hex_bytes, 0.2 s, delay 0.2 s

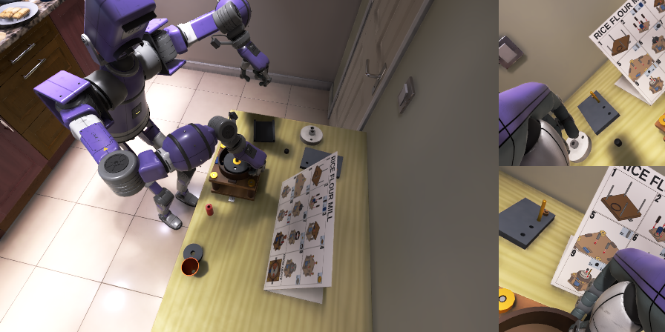R 26 790 522, -3 99 12, 94 7 -34, 0, tips 14 39 125, 20 55 126, 3 52 126, -13 44 121. L 26 621 756, 0 100 0, -89 0 45, 21, tips 17 -22 106, 17 -73 107, 6 -44 74, -10 -41 66. Base. Camera 1786, 1 83 55, 100 -1 0

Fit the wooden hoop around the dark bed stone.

800800800800800800F097FF7E08038048228048018117F480180E7FF800800800800800800C6B800800800800800800800800800800800800800800800
